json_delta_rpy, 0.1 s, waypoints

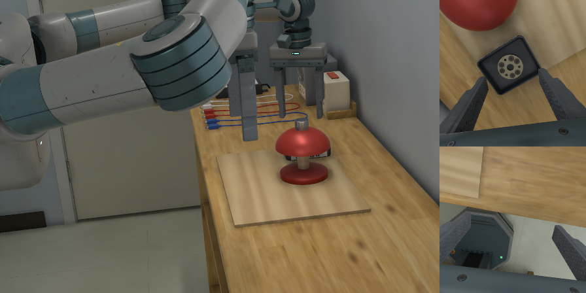R 499 -211 1021, 0 0 -100, 0 -100 0, 128. L 709 239 873, 0 0 -100, -90 44 0, 80. Camera 320 -1409 1423, 10 93 -35, 99 -14 -8

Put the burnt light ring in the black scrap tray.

{"right": {"position": {"x": 0.0, "y": -0.3, "z": -0.3}, "rotation": {"roll": 0.0, "pitch": -0.1, "yaw": 0.0}}, "left": {"position": {"x": -4.9, "y": -0.8, "z": 26.1}, "rotation": {"roll": -0.2, "pitch": 0.2, "yaw": -0.2}}}
